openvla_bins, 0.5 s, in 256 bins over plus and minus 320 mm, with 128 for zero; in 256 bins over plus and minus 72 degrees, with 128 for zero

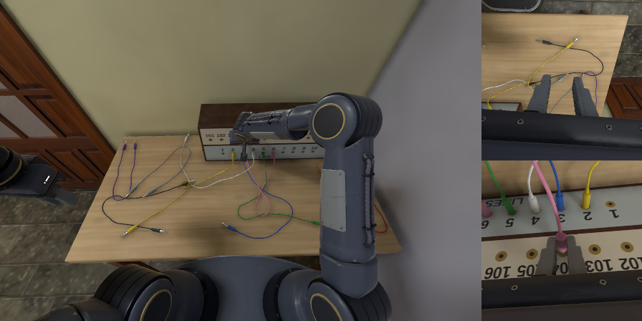R 13 -75 827, -2 14 99, -100 3 -2, 13. L -391 87 427, 0 53 85, -100 -4 2, 28. Base. Head 0 52. Camera 773, 0 -61 -79

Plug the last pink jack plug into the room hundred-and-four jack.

128 123 131 128 128 128 0 128 128 128 128 128 128 66 128 128 128 128 128
